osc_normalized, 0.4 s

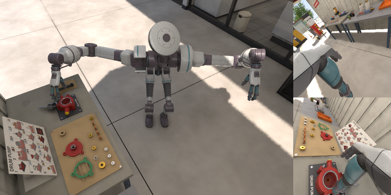R 409 -797 178, 6 -2 -100, 98 -17 6, 112, tips 21 -7 154, 35 122 156, 8 128 156. L 508 568 259, 0 0 -100, -100 0 0, 119, tips 21 14 152, 30 -130 154, 6 -130 154. Base. Camera 1401 -158 1230, -66 1 -75, 2 100 0

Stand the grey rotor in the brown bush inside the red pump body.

[0.007, -0.044, -0.006, 0.035, -0.001, 0.014, -0.92, 0.000, 0.040, 0.003, -0.004, -0.013, -0.001, 0.006, -0.019, -0.006, 0.000, 0.000, 0.000, 0.000, 0.000, 0.000, -1.00, 0.000, 0.000, 0.000, 0.000, 0.000, 0.000, 0.000, 0.000, 0.000, 0.000, 0.000, 0.000]
